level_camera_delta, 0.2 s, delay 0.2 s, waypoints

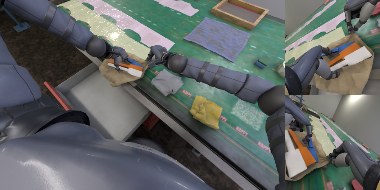R 40 470 467, -31 89 32, -22 -40 89, 0, tips 13 39 125, 25 48 125, 3 46 125, -10 43 56, -22 42 51. L -112 479 437, 3 100 -1, -35 0 -94, 58, tips 15 -11 124, 24 -83 125, 6 -83 125, -10 -41 66, -21 -39 59. Base. Head 22 62. Camera 1348, 0 88 47, 100 0 0

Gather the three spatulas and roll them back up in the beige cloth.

R499501500t503520493i496491496m502492496r500500500l500500500 L500502499500500499501t500500500i500500500m500500500r500500500l499500499 B500500500 E504500
